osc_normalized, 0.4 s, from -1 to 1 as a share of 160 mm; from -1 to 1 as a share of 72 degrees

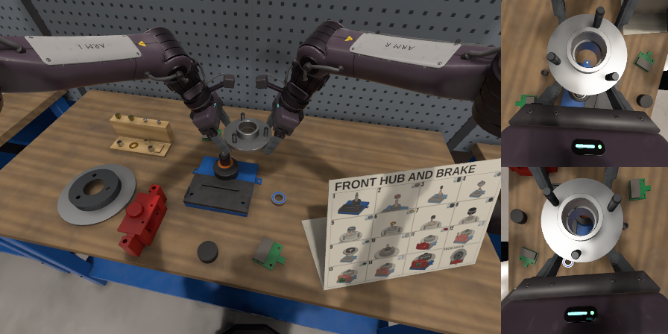R 614 -49 197, 1 39 -92, 100 -4 -1, 86. L 618 64 197, -1 -43 -90, -100 2 0, 86. Base. Head 0 50. Camera 138 0 653, 63 0 -77, 0 -100 0

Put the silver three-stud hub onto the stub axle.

[0.044, 0.277, 0.008, -0.008, -0.001, 0.017, -0.52, 0.030, 0.276, 0.000, -0.005, 0.003, 0.016, -0.52, 0.000, 0.000, 0.000, 0.000, 0.000]
